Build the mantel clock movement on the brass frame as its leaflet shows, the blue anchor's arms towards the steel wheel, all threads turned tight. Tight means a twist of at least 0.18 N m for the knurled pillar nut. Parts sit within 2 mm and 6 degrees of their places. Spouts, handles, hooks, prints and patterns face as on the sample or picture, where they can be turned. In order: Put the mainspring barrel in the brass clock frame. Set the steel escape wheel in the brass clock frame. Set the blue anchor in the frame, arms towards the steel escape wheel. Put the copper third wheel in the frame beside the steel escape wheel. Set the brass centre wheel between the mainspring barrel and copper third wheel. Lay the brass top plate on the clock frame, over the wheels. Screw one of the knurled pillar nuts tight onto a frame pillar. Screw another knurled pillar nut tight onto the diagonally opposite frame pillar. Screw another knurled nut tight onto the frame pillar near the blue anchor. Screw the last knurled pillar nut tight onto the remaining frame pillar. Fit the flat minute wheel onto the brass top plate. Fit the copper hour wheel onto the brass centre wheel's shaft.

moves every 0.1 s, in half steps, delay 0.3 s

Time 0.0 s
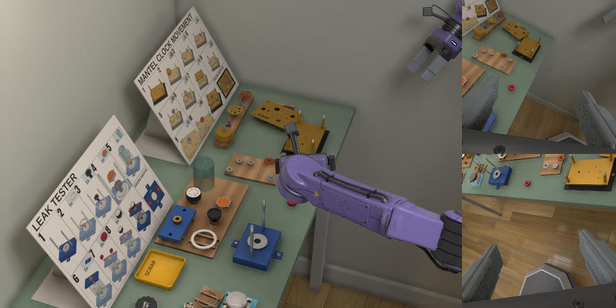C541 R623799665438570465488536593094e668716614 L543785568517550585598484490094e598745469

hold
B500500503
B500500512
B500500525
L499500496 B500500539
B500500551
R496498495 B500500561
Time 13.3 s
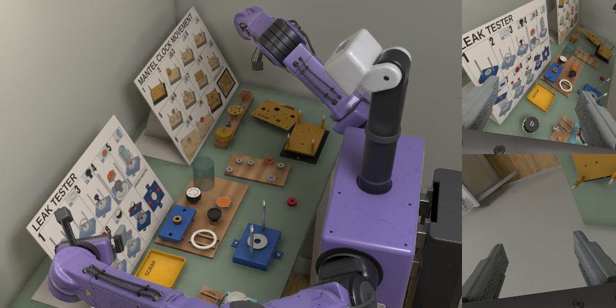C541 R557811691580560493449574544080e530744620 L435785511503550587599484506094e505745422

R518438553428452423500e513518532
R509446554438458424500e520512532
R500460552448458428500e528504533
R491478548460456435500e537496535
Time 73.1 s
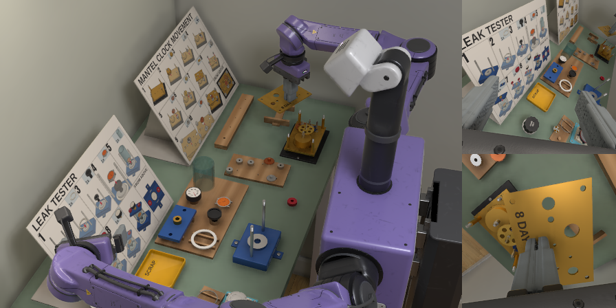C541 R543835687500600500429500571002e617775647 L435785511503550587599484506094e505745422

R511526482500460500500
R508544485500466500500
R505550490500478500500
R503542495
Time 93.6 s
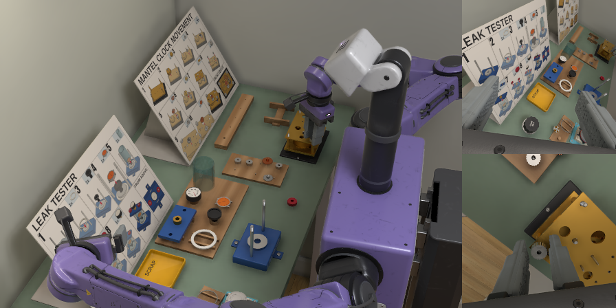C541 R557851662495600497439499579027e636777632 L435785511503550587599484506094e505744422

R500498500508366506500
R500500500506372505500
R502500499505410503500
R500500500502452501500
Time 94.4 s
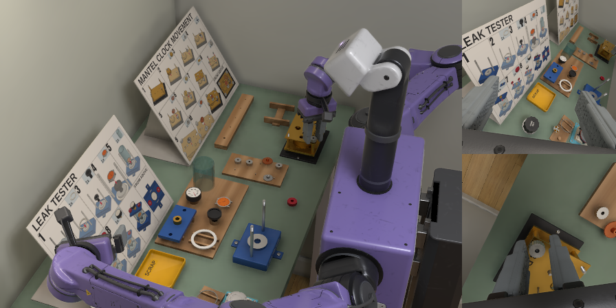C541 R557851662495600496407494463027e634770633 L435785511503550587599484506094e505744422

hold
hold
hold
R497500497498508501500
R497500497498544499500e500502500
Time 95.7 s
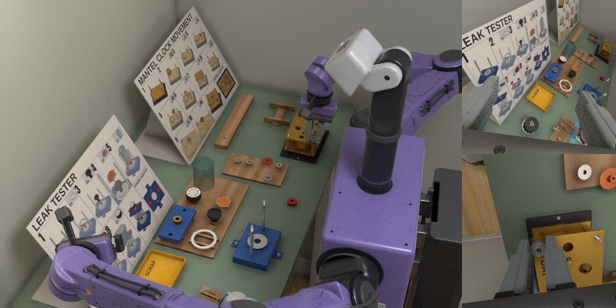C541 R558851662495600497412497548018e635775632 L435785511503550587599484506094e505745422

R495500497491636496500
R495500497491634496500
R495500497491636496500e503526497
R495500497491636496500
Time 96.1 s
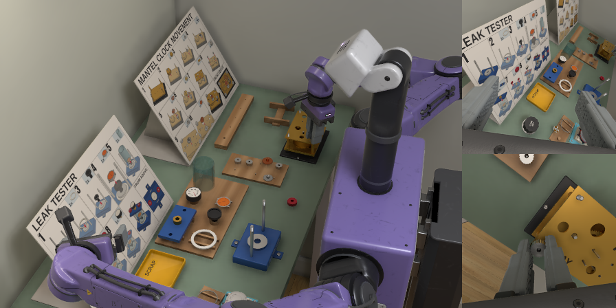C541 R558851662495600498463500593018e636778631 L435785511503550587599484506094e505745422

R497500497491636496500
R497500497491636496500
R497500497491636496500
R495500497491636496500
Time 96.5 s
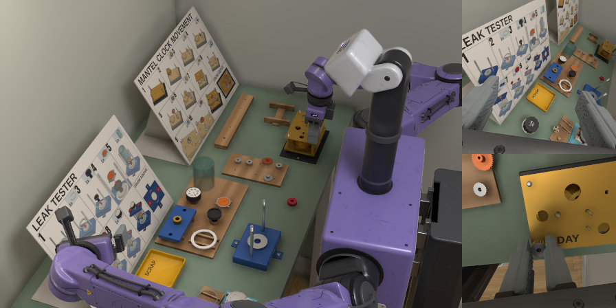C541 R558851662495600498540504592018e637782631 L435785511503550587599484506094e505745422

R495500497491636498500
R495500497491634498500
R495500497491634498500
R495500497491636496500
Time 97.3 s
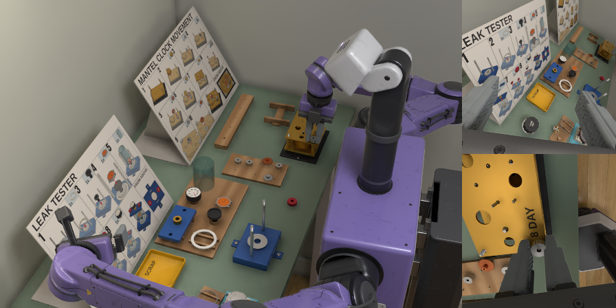C541 R558851662495600497592503460018e637795629 L435785511503550587599484506094e505745422

R495500497491636496500
R495500497491636496500
R495500497491636496500
R495500497489636497500
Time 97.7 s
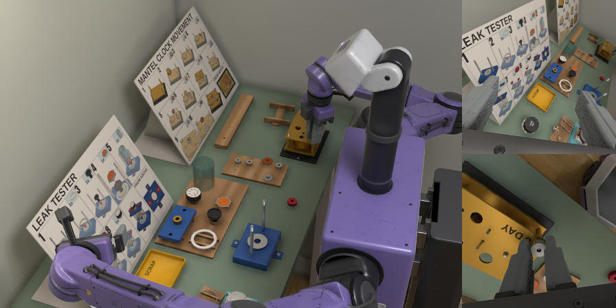C541 R558851662495600498536500407018e636802627 L435785511503550587599484506094e505745422

R495500497489628497500
R495500497491592498500
hold
hold
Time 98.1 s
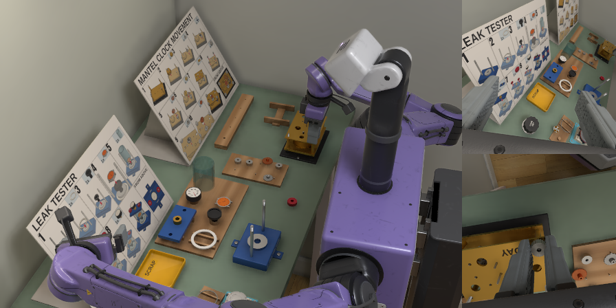C541 R558851662496600498459496409018e634810625 L435785511503550587599484506094e505745422

hold
R495500497499502502500
hold
hold
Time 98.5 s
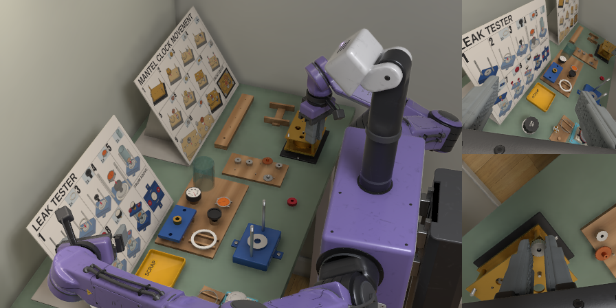C541 R558851662496600497427495432018e632813625 L435785511502550587599484506094e505744422

R495500497499500502510
R495500497499500502509
hold
hold
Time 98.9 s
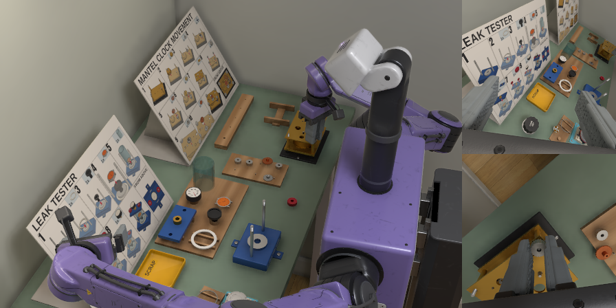C541 R558851662496600497426495433018e632814624 L435785511503550587599484506094e505745422

R502500499499492502500
R502500499501456502500
R500500500503414503500e514462511
R500498500507382504500
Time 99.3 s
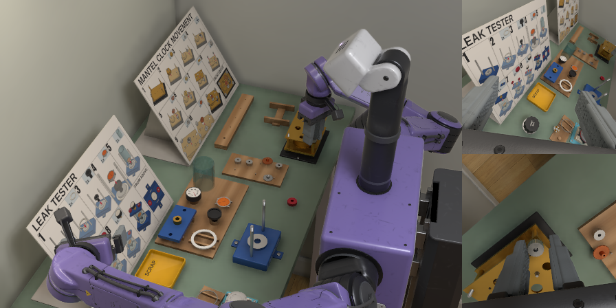C541 R557851662495600497426494433027e632814624 L434785511503550587599484506094e505745422

R500500500507370504500
R500498500508368506500
R500500500506366505500
R500500500506366505500
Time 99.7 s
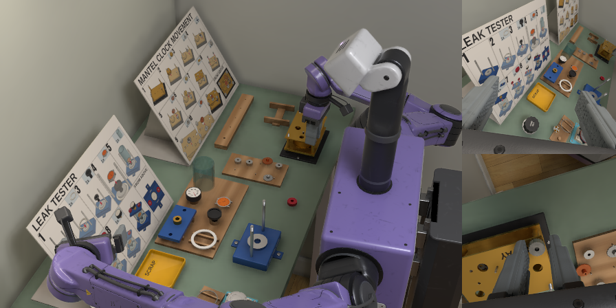C541 R558851662495600496466495406027e634809625 L434785511503550587599484506094e505744422

R500500500507366504500
R500500500508366506500
R500498500508366506500
R500500500506366507500
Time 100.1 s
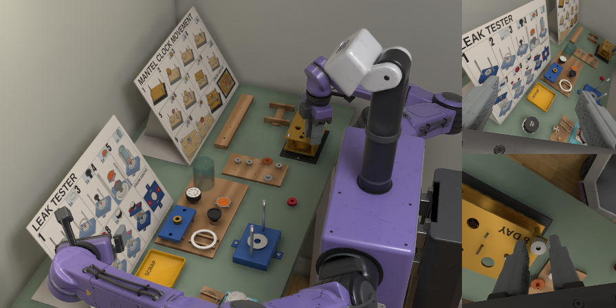C541 R558851662495600496543499410027e636801628 L435785511503550587599484506094e505744422

R500500500506366505500
R500500500506366505500
R500500500508366506500
R500500500508366506500
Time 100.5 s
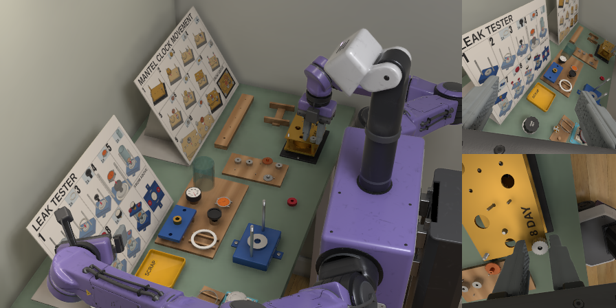C541 R558851662495600496597504476027e637793629 L435785511503550587599484506094e505744422

R502500499508366506500
R502500499507366504500
R500498500506366505500
R500500500506366505500e498464507
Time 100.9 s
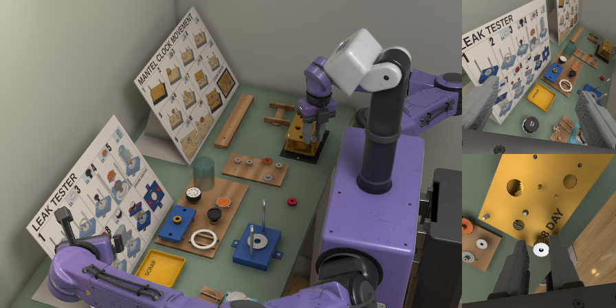C541 R557851662495600496590506544027e637788630 L435785511503550587599484506094e505744422

R500500500506366505500
R500500500508366506500
R500500500508366506500
R500498500506366507500
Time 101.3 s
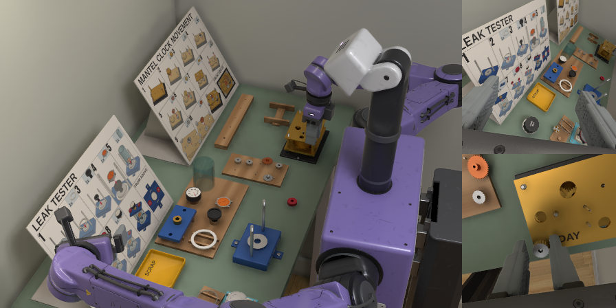C541 R558851662495600496532505595027e636783631 L434785511503550587599484506094e505744422

R500500500506366505500
R500500500506366505500
R500500500507366504500e493470504
R500500500508366506500
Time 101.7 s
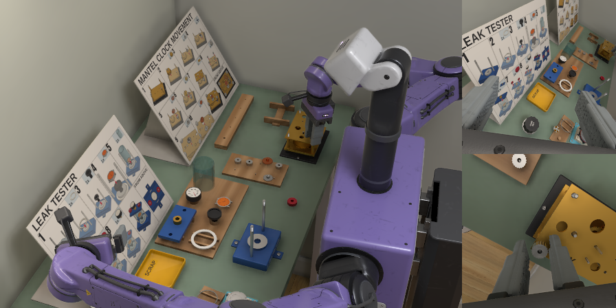C541 R557851662495600496447500585027e636777632 L435785511503550587599484506094e505744422

R500500500508366506500
R500498500506366505500
R500500500506374505500
R500500500505410503500
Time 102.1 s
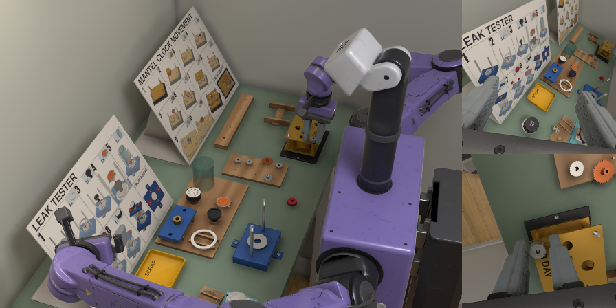C541 R557851662495600497405496531027e635773632 L435785511503550587599484506094e505744422

R500500500
hold
hold
R500500500500500500500
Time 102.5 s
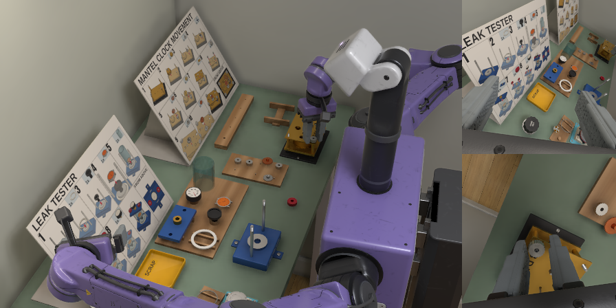C541 R557851662495600496406494466027e634770633 L434785511503550587599484506094e505744422

hold
R500500500500500500473
hold
hold
hold
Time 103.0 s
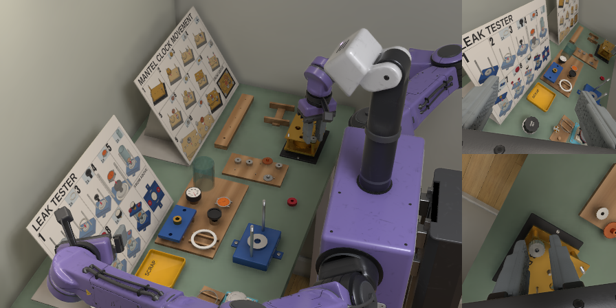C541 R557851662495600497407494463026e634770633 L435785511503550587599484506094e505744422

R497500497498506501500
R497500497498542499500
R497500497495584497500e502508499
R497500497493618496500
R497500497493630496500
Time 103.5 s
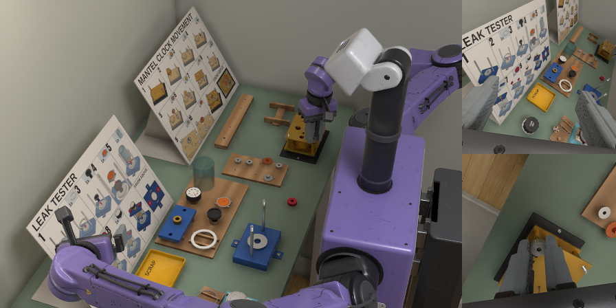C541 R558851662495600497407494464018e634770633 L435785511503550587599484506094e505744422

R497500497493634496500
R497498497493634496500
R495498497493634496500
R495498497491634496500e504518499
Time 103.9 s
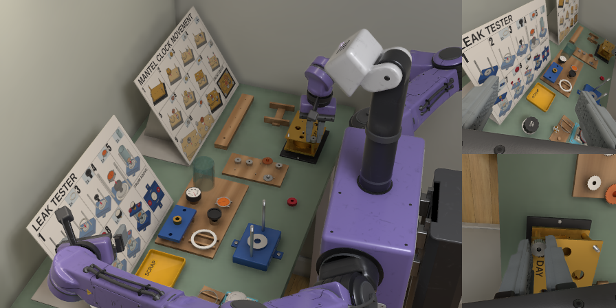C541 R558851662495600497404496529018e635773632 L435785511503550587599484506094e505745422

R495500497491634496500
R495500497491634496500
R495500497492634494500
R495500497490634495500
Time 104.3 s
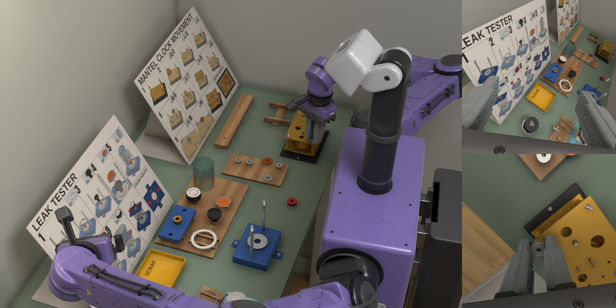C541 R558851662495600497444499583018e636776632 L435785511503550587599484506094e505745422

R495500497491634496500
R495500497491634496500
R495500497491634496500
R495500497491634496500
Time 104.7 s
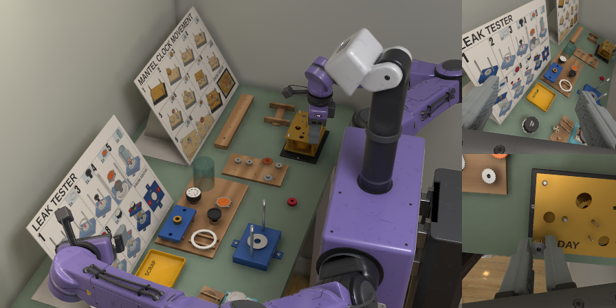C541 R558851662495600497528504596018e637782631 L435785511503550587599484506094e505744422

R495500497491634498500
R495500497493634498500
R495500497493634498500e500534494
R495500497493632498500
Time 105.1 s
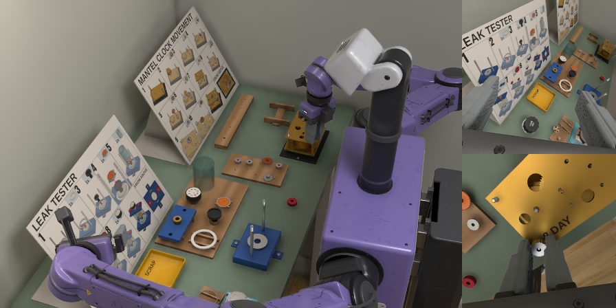C541 R558851662496600497587505549018e637787630 L435785511503550587599484506094e505744422

R495500497491632496500
R495500497491634496500
R495500497491634496500
R496500499493628496500
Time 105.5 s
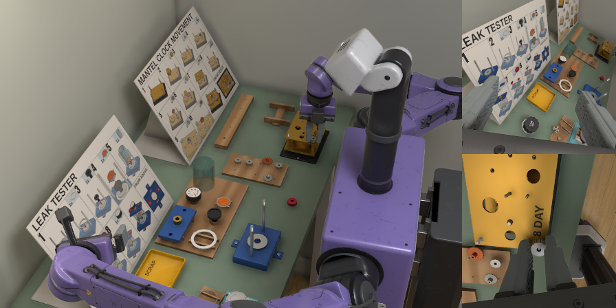C541 R558851662495600497598504483018e637792629 L435785511503550587599484506094e505745422

R498500499495592497500
R498500499498552499500
hold
hold
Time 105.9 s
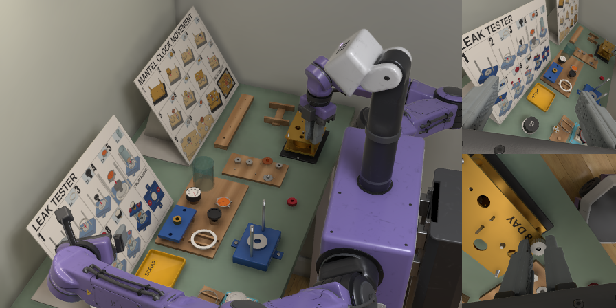C541 R558851662495600496560500420018e636798628 L435785511503550587599484506094e505745422

hold
R499500498498546499500
R499500498495590497500
R500500500493626496500
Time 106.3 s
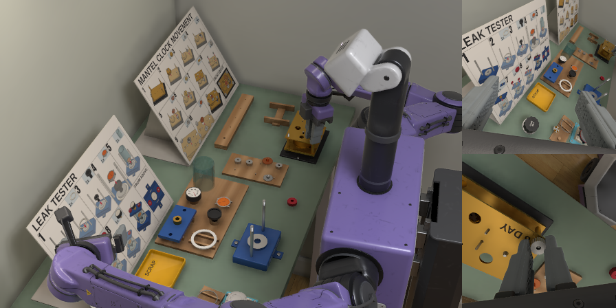C541 R558851662495600497542499409018e636800628 L435785511502550587599484506094e505745422

R502500499493628496500
R501500498493592496500
R503500495495552497500
R501500496
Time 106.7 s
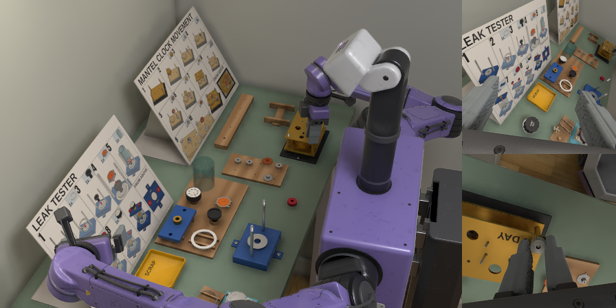C541 R557851662494600497504497400019e635805627 L434785511503550587599484506094e505745422

hold
hold
R501500496498500501510
R501500496498500501508
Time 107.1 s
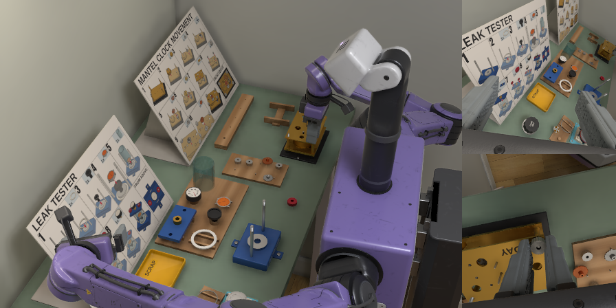C541 R557851662495600497464495407018e634809626 L435785511503550587599484506094e505745422

R499498498
R500488500
R498474501500498500500
R494454500500490500500
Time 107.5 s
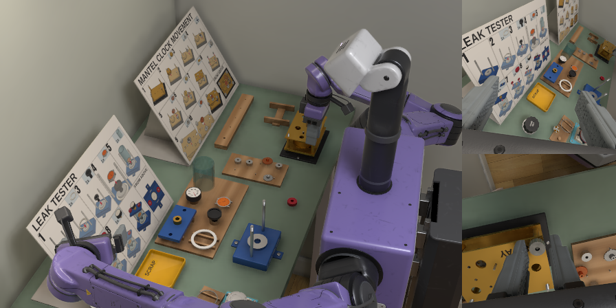C541 R558851662495600496464495407026e634809625 L435785511503550587599484506094e505745422

R487442498499480498518
R480448495501468498500
R474466495501458498500
R470486496502454499500
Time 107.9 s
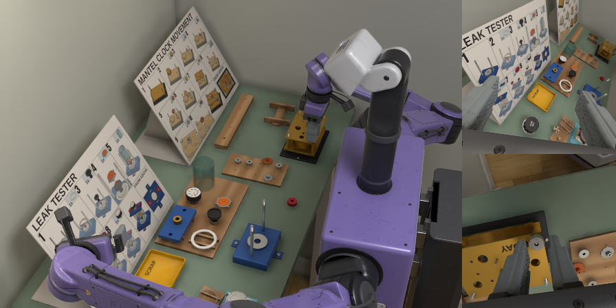C541 R557848662494600496465495406026e634807627 L435785511503550587599484506094e505745422

R470496498500452500500
R470502496500452500500
R470504496500452500500e483478526
R469504494500452500500e481476526
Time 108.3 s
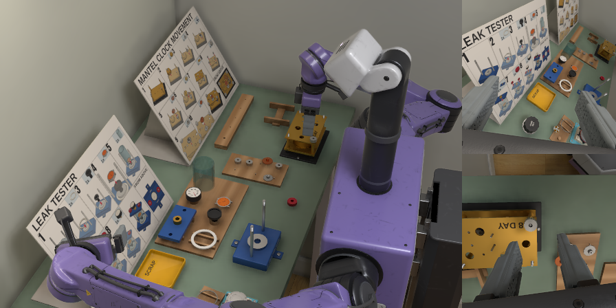C541 R553841661497600496490496401044e631802633 L434785511503550587599484506094e505745422

R470504496502452499500
R470504496502454499500
R470504496502454499500
R470504496501454502500
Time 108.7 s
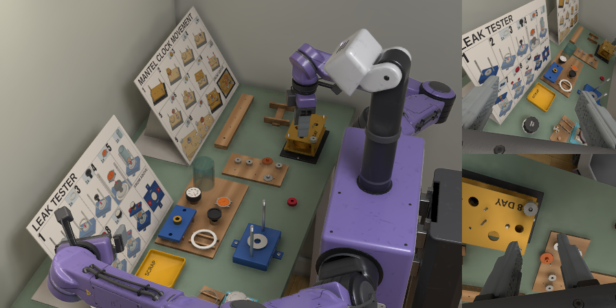C541 R548841661498600495515496401044e628799637 L435785511503550587599484506094e505744422

R470504496501452502500
R470504496501452502500
R470504496500452500500
R470504496502452499500
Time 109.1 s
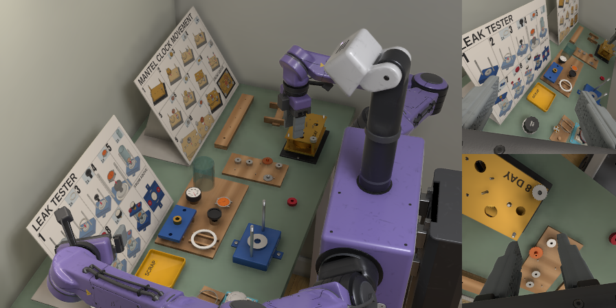C541 R543842660500600496541496409044e624796641 L435785511503550587599484506094e505744422

R470504496502452499500
R470504496502452501500
R470502496501454502500
R468502499501454502500
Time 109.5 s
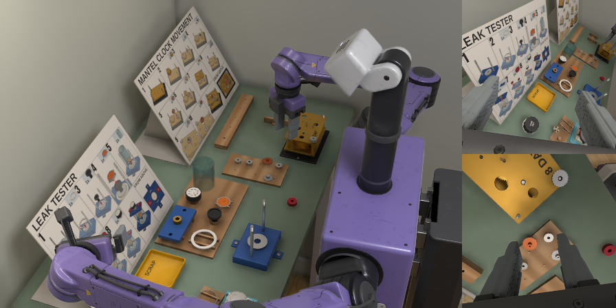C541 R538843659501600496565496424044e619793645 L435785511503550587599484506094e505744422

R468502499500454500500
R468504497500452500500
R470504496501452502500
R470504496501452502500
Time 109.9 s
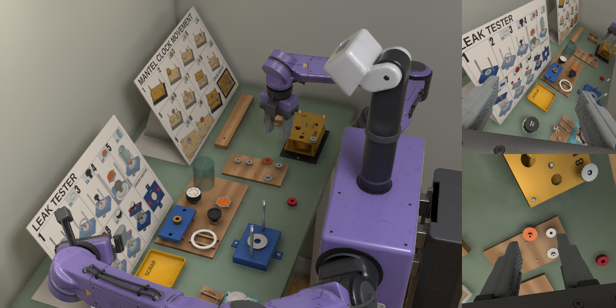C541 R532843659501600497584497445044e615791648 L435785511503550587599484506094e505744422

R470504496501452502500
R470504496502452501500
R470504496502454501500
R468504497501454502500
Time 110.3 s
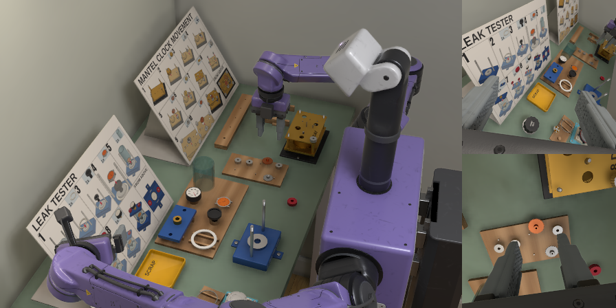C541 R527844658502600498596498471044e610789651 L434785511503550587599484506094e505744422

R468504497501454502500
R470504496501452502500
R470504496501452502500
R470504496501452502500
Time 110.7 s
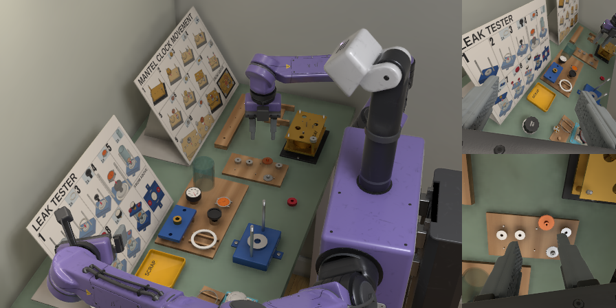C541 R522845657502600499600498498044e605787653 L434785511503550587599484506094e505744422

R468502497501452502500
R468502497501452502500
R468504497500452500500
R470508496500454500500
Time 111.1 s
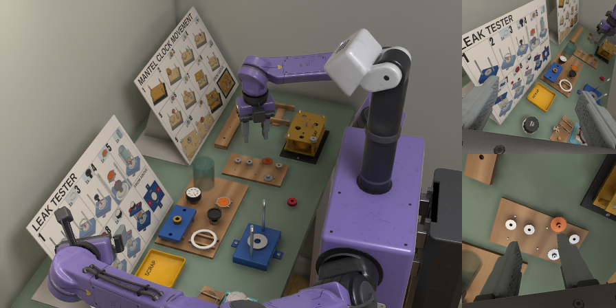C541 R517845657501600500596499527044e600785654 L435785511503550587599484506094e505744422

R470514496501454502500
R472530498501458502500
R476546497499464502500
R485552498500476500500
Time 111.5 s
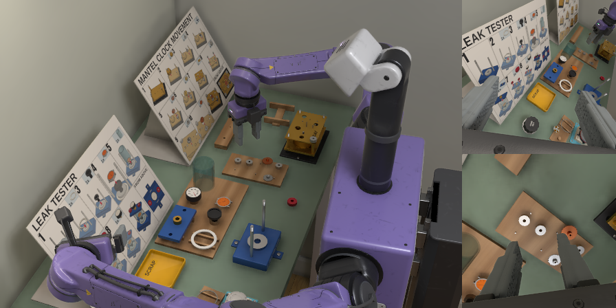C541 R511846656501600500585499553044e594783656 L435785511503550587599484506094e505744422

R494544500
R498526501501496502500
R500512500
hold
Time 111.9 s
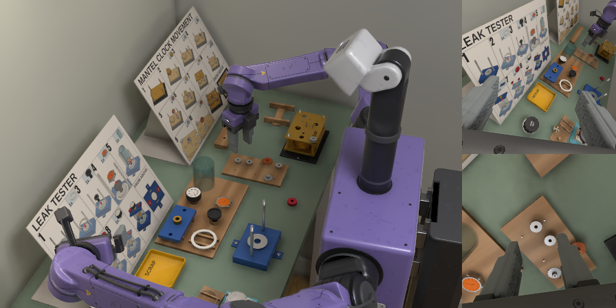C541 R507853656501600500571500570044e589782657 L434785511503550587599484506094e505744422

hold
hold
R496512501500500500490
R495524504
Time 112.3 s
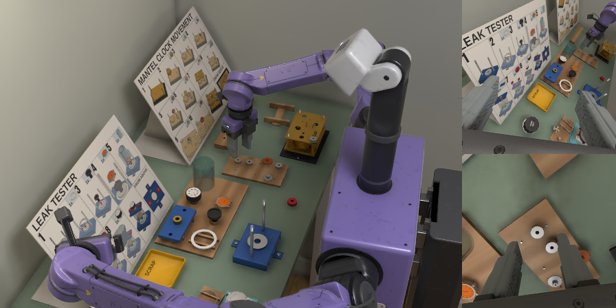C541 R507856656500600500570500571044e588782657 L435785511503550587599484506094e505744422

R495540504
R495546504
R496542501
R498534501
